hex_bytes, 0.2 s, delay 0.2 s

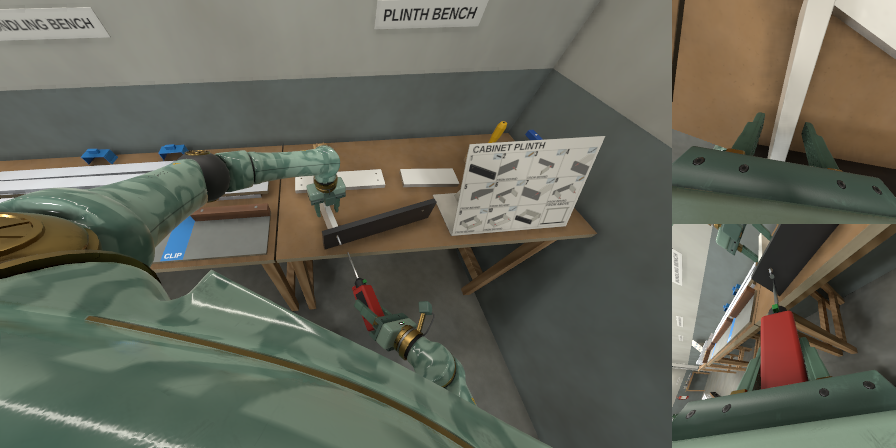R 78 610 161, -59 40 70, 73 64 25, 42. L -29 602 471, 0 100 -1, 94 0 33, 53. Base. Head 25 55. Camera 667, 0 82 57, 100 0 0

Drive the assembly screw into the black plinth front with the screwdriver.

800800800800800800B688017FE812800800800854800800800800800
